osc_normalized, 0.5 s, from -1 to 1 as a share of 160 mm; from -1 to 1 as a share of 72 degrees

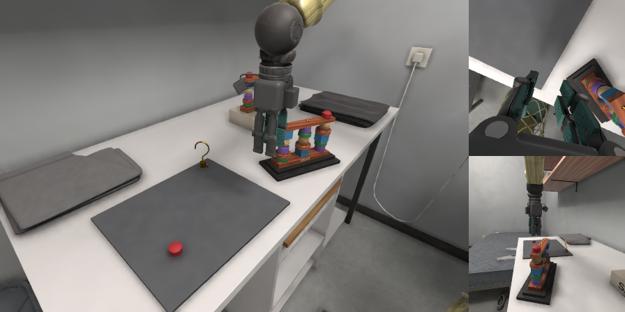R 634 -72 934, -1 -1 -100, -2 -100 1, 40. Camera 457 412 1204, 41 -75 -52, -87 -49 1

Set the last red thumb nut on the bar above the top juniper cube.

[0.207, 0.683, -0.167, 0.004, 0.000, 0.595, 0.28]
